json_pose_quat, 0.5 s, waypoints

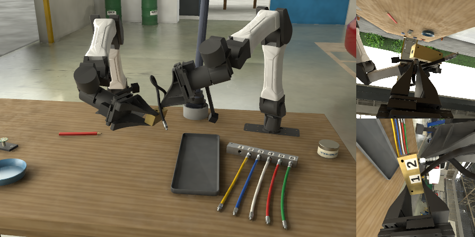R 473 -21 1031, 17 94 -31, -4 32 95, 30. L 420 -1 1055, 13 -93 -33, 99 14 -2, 11. Camera 1331 275 1420, -89 -23 -40, -26 97 1
{"right": {"position": [0.473, -0.021, 1.031], "rotation": [0.081, 0.033, 0.809, 0.582], "gripper": 0.030}, "left": {"position": [0.420, -0.001, 1.055], "rotation": [0.432, 0.530, 0.621, -0.384], "gripper": 0.011}}

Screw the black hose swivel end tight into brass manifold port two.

{"right": {"position": [0.472, -0.020, 1.031], "rotation": [0.080, 0.033, 0.808, 0.582], "gripper": 0.019}, "left": {"position": [0.421, 0.000, 1.056], "rotation": [0.402, 0.617, 0.536, -0.412], "gripper": 0.008}}
